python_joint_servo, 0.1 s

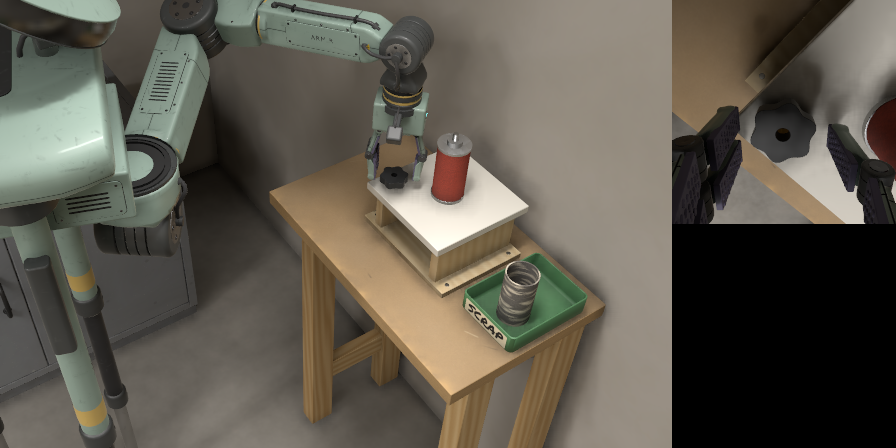R joints -72 109 78 108 -112 -95 -103, 662 107 928, 0 0 -100, 90 -44 0, 62. Torso joints 589. Base. Camera 253 -955 1897, 20 69 -70, 97 -26 2
arm.servo_j([-1.249, 1.906, 1.365, 1.888, -1.956, -1.653, -1.801])
arm.gripper.move(0.062)
torso.move(0.589)
base.move(0.000, 0.000, 0.000)

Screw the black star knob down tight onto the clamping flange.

arm.servo_j([-1.250, 1.889, 1.382, 1.903, -1.935, -1.640, -1.807])
